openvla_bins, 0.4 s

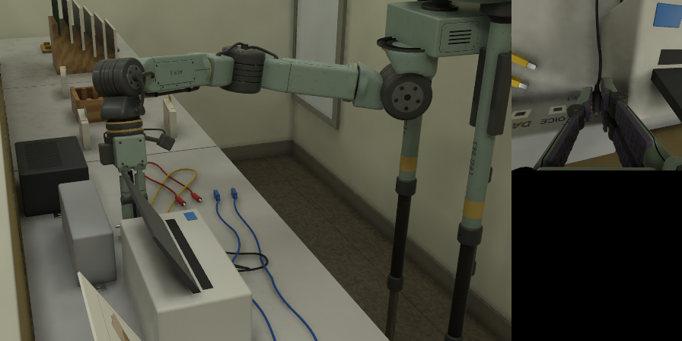R -217 81 1230, 8 98 17, 35 13 -93, 11. Base. Camera 666, 1 -92 -39

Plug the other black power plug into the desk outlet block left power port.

128 151 138 128 128 128 1 128 128 128
